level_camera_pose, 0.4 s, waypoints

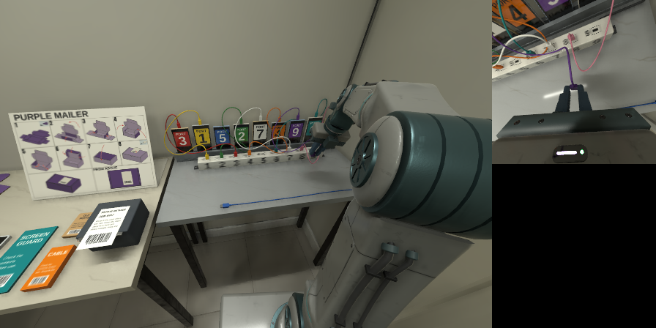R 261 343 518, -12 93 34, 99 15 -5, 14. Head -2 38. Camera 464, 0 61 79, 100 0 0
R565586379488593534599515495014 E500500

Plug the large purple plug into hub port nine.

R583587389490582556599504511000
